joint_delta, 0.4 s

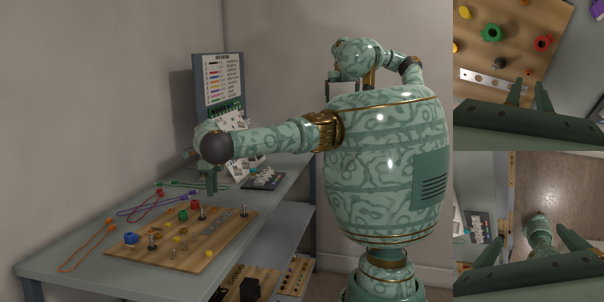R joints 140 50 -96 107 -107 134 -134, 408 -236 332, 0 0 -100, -57 -82 0, 110. L joints 108 87 -101 117 122 -105 100, 390 430 85, 1 -1 -100, 60 -80 2, 27. Torso joints 286. Base. Camera -752 1056 537, 83 -50 -23, -53 -85 -6

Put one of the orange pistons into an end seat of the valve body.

L491500496498487513493500 B500500500
